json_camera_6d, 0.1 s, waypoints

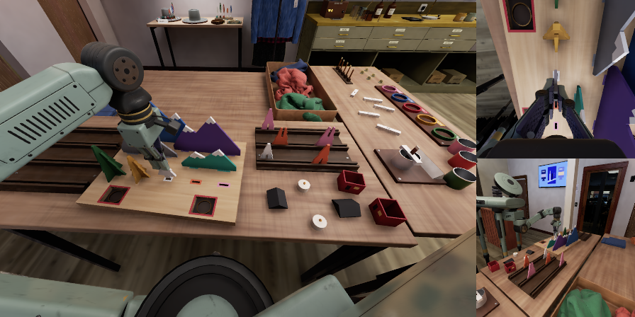R -211 11 475, 0 68 73, 13 -72 68, 5. Base. Camera 1308, 0 -68 -73
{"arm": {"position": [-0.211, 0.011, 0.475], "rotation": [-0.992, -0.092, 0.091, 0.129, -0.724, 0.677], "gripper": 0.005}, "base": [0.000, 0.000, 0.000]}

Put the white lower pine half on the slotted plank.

{"arm": {"position": [-0.215, 0.014, 0.481], "rotation": [-0.992, -0.095, 0.088, 0.129, -0.727, 0.675], "gripper": 0.000}, "base": [0.000, 0.000, 0.000]}
